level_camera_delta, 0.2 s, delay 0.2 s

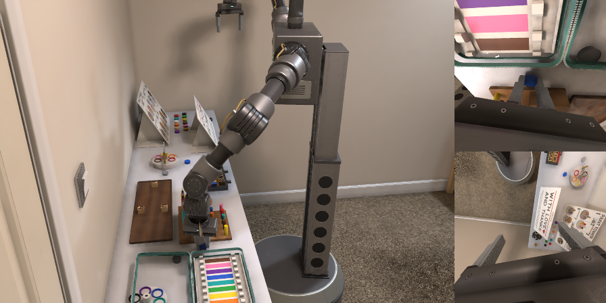R 9 317 2106, 0 100 0, -89 0 -46, 110. L -92 898 1166, 4 96 29, -99 0 13, 24. Base. Camera 1706, 0 42 91, 100 1 0

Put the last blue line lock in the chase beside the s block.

R500500500 L501474500500500500476 B500500500
